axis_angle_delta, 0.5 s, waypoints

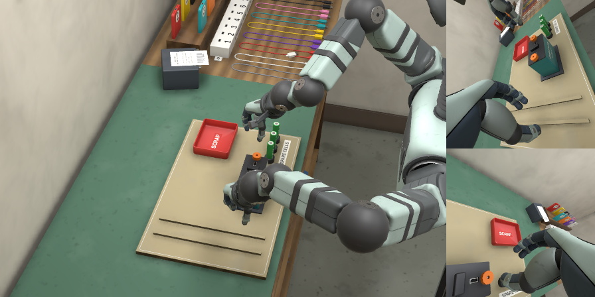R 492 -55 1030, 1 0 -100, 69 -72 1, 36, tips 13 14 104, 20 62 106, 5 63 105, -8 34 55. L 472 199 999, 0 0 -100, -57 82 0, 36, tips 13 -14 104, 20 -63 106, 5 -63 105, -8 -34 56. Base. Camera 265 1357 2236, 16 -73 -66, -97 -23 2

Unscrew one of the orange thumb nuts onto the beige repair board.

right position: -0.7 1.4 -4.0; rotation: -0.02 0.00 -1.00 7.1; gripper: 3.4; thumb: 0.0 0.1 0.0; index: 0.1 0.0 0.0; middle: 0.0 -0.1 0.0; ring: -0.1 0.0 0.0
left position: 0.0 0.0 0.0; rotation: 0.44 0.84 0.31 0.1; gripper: 3.3; thumb: 0.0 -0.1 0.0; index: 0.1 0.0 0.0; middle: 0.0 0.1 0.0; ring: -0.1 0.0 0.0
base: 0.0 0.0 0.0
